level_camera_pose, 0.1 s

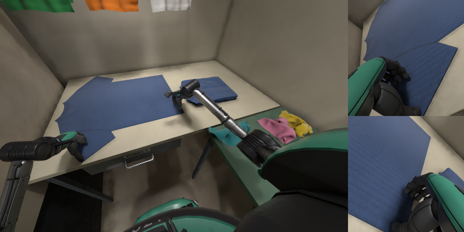R 33 481 530, 1 100 0, -34 0 94, 60, tips 15 10 124, 21 85 125, 4 84 125, -12 84 122, -27 86 109. L -389 480 240, 0 100 0, 35 0 -94, 58, tips 15 -10 125, 21 -83 125, 4 -83 125, -12 -83 122, -27 -85 109. Base. Head -20 43. Camera 1346, 2 73 68, 100 -3 0
R508620383501600500466500594060t500500500i500500500m500500500r500500500l500500500 L403620310500600500535500406058t500500500i500500500m500500500r500500500l500500500 B500500500 E500500

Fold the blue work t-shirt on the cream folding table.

R508622383500600501466500594053t500501500i500498500m500499500r500499500 L403621310500600501535501406057r500499500
